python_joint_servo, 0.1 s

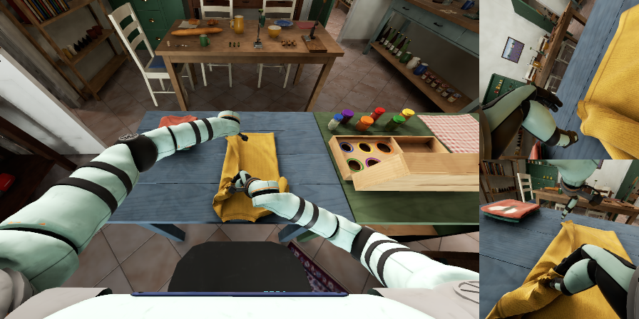R joints 25 23 -54 117 27 -83 116, 389 32 839, 1 57 -82, 98 -15 -10, 0, tips 10 31 104, 18 41 105, 4 45 107. L joints 72 19 -74 59 42 -70 77, 659 59 858, 20 27 -94, -97 20 -15, 49, tips 13 -9 104, 17 -70 105, 3 -70 105. Torso joints 277. Base. Head 0 50. Camera 126 9 1394, 56 0 -83, 0 -100 1
right.servo_j([0.440, 0.408, -0.939, 2.041, 0.479, -1.449, 2.019])
right.gripper.move(0.000)
right.move_thumb(0.010, 0.031, 0.104)
right.move_index(0.018, 0.041, 0.105)
right.move_middle(0.004, 0.045, 0.107)
left.servo_j([1.264, 0.335, -1.296, 1.029, 0.739, -1.223, 1.345])
left.gripper.move(0.049)
left.move_thumb(0.013, -0.009, 0.104)
left.move_index(0.017, -0.070, 0.105)
left.move_middle(0.003, -0.070, 0.105)
torso.move(0.277)
base.move(0.000, 0.000, 0.000)
head.move(0.001, 0.872)

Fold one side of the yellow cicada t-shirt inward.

right.move_thumb(0.018, 0.068, 0.083)
right.move_index(0.014, 0.016, 0.089)
right.move_middle(0.004, 0.028, 0.097)
left.servo_j([1.237, 0.430, -1.264, 1.121, 0.786, -1.137, 1.291])
left.move_thumb(0.013, -0.008, 0.104)
left.move_middle(0.003, -0.071, 0.104)
head.move(-0.001, 0.872)
